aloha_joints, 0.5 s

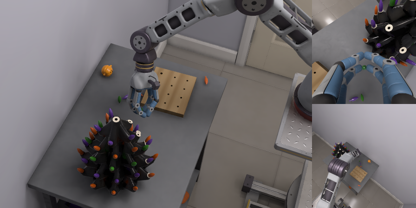R joints -16 43 91 35 54 -58, 839 283 137, -17 44 -88, 65 72 23, 0, tips 18 -6 146, 18 7 146, -18 13 147, -18 -12 147. Torso joints 385. Camera 486 1271 1545, 18 -58 -79, -93 -35 4
[-0.284, 0.744, 1.591, 0.615, 0.950, -1.007, 0.00, 0.018, -0.006, 0.146, 0.018, 0.007, 0.146, -0.018, 0.013, 0.147, -0.018, -0.012, 0.147, 0.385]

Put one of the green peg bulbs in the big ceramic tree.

[-0.405, 0.696, 1.514, 0.324, 1.084, -1.397, 0.00, 0.018, -0.003, 0.145, 0.018, 0.004, 0.145, -0.018, 0.006, 0.145, -0.018, -0.005, 0.145, 0.385]
